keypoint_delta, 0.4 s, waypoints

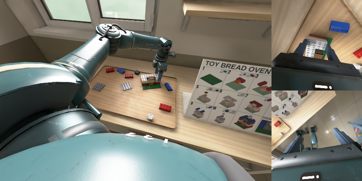R 438 166 34, 0 100 0, 77 0 -64, 110. L 150 433 530, 0 100 0, 13 0 -99, 62. Base. Head 40 48. Camera 495, 0 74 67, 100 0 0

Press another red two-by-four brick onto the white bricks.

R501500502499500500499500500 L499500501502498487499500509 B500500500
